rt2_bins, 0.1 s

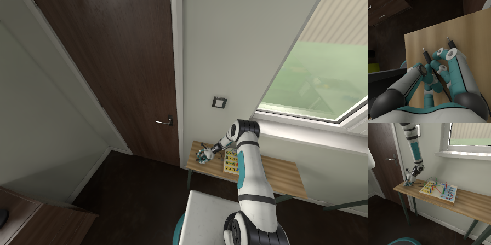R 514 194 24, -26 59 -77, 31 -70 -64, 15, tips 0 28 100, 24 -8 146, 9 5 144, -8 4 144, -23 -8 146. Base. Camera 20 208 1016, 65 17 -74, 25 -97 0

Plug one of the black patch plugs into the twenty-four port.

0 128 126 136 127 127 128 255 128 128 128 128 128 128 128 128 128 128 128 128 128 128 128 128 128 128
